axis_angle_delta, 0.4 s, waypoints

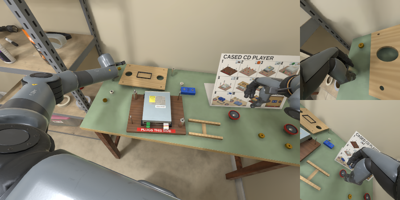R 543 -239 1083, -2 -1 -100, 98 22 -2, 30, tips 17 24 123, 26 70 124, 6 70 125, -13 40 67. L 671 499 858, -2 0 -100, -67 -74 2, 18, tips 17 -26 124, 25 -61 124, 6 -61 124, -13 -40 66. Base. Camera 120 25 1494, 56 20 -80, 34 -94 0

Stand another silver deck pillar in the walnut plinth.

right gripper: 3.0; thumb: 0.0 0.0 0.0; index: 0.0 -0.1 0.0; middle: 0.0 0.0 0.0; ring: 0.0 0.0 0.0
left position: 0.5 -0.3 3.2; rotation: 0.06 -0.17 -0.98 2.6; gripper: 0.0; thumb: 0.1 -1.3 -0.3; index: 0.0 0.5 -0.2; middle: 0.0 0.5 -0.2; ring: 0.0 0.0 -0.3
